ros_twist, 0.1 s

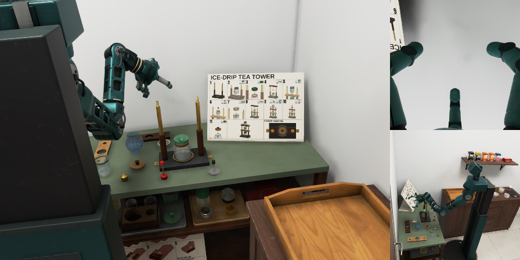R 626 -210 301, 74 -29 -60, 53 80 27, 101, tips 0 -59 152, 51 29 152, -51 29 152. Base. Camera -653 -285 743, 88 -4 -47, -9 -99 -7

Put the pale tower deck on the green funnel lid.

twist: {linear: {x: 0.120, y: 0.064, z: -0.065}, angular: {x: 0.88, y: -0.35, z: -0.50}}
gripper: {position: 0.102}
thumb: {thumb_x: 0.000, thumb_y: 0.000, thumb_z: 0.000}
index: {index_x: 0.000, index_y: 0.000, index_z: 0.000}
middle: {middle_x: 0.000, middle_y: 0.000, middle_z: 0.000}
cmd_vel: {linear: {x: 0.000, y: 0.000}, angular: {z: 0.00}}
